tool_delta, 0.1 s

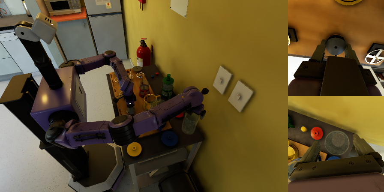R 261 660 534, 29 91 31, 73 0 -68, 94. L -119 786 675, 0 100 0, 29 0 -96, 57. Base. Camera 818, -2 70 71, 100 3 0

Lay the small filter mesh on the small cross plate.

R500500500 L499500508500500500499 B500500500
